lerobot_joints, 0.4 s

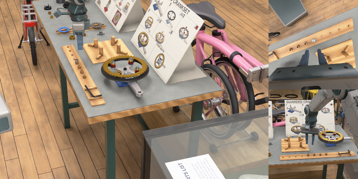R joints -27 30 -15 102 9 49 33, 551 141 101, 1 0 -100, 42 91 0, 28. Torso joints 520. Base. Camera -69 -1473 985, 40 74 -54, 88 -47 1
{"j1.pos": -27.3, "j2.pos": 29.9, "j3.pos": -14.8, "j4.pos": 101.5, "j5.pos": 9.4, "j6.pos": 49.3, "j7.pos": 33.5, "grip.pos": 25, "t1.pos": 520.0, "forward.pos": 0.0, "left.pos": 0.0, "turn_left.pos": 0.0}

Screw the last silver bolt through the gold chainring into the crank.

{"j1.pos": -25.5, "j2.pos": 31.9, "j3.pos": -9.8, "j4.pos": 104.7, "j5.pos": 7.6, "j6.pos": 43.9, "j7.pos": 20.2, "grip.pos": 25, "t1.pos": 520.0, "forward.pos": 0.0, "left.pos": 0.0, "turn_left.pos": 0.0}
